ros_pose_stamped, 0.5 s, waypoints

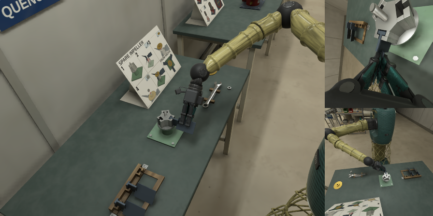R 670 -189 103, 9 69 -71, -9 -71 -70, 3. Camera 427 544 949, 31 -65 -69, -93 -35 -8
pose: {position: {x: 0.6703, y: -0.1888, z: 0.1032}, orientation: {x: -0.924, y: 0.059, z: -0.025, w: 0.377}}
gripper: {position: 0.0026}

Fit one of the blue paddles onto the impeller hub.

pose: {position: {x: 0.6708, y: -0.1883, z: 0.1024}, orientation: {x: -0.924, y: 0.059, z: -0.023, w: 0.378}}
gripper: {position: 0.0186}
